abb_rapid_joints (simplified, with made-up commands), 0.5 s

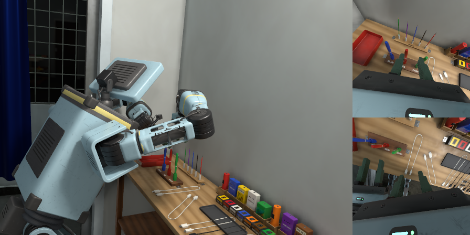R joints 140 28 -89 97 -70 99 -132, 483 -107 269, 0 0 -100, 38 -93 0, 36. L joints 139 14 -102 124 57 -94 114, 481 17 202, 76 3 -65, 3 -100 -2, 36. Torso joints 377. Base. Camera -399 -1254 678, 58 79 -21, 82 -57 9
T_ROB_R: MoveAbsJ [140.4,28.2,-88.7,97.0,-70.0,98.6,-131.6], v10, fine, tool0;
T_ROB_R: g_MoveTo 36.1;
T_ROB_L: MoveAbsJ [139.3,13.6,-101.6,124.4,56.9,-93.7,113.8], v10, fine, tool0;
T_ROB_L: g_MoveTo 36.1;
Set_torso [377.3];
Set_base [0.0,0.0,0.0];

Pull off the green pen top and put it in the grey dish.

T_ROB_R: MoveAbsJ [134.5,16.6,-92.3,87.4,-75.8,92.5,-131.3], v300, fine, tool0;
T_ROB_L: MoveAbsJ [131.5,-1.4,-112.6,116.6,44.1,-96.3,126.6], v300, fine, tool0;
Set_torso [375.1];
Set_base [0.1,-0.2,0.0];
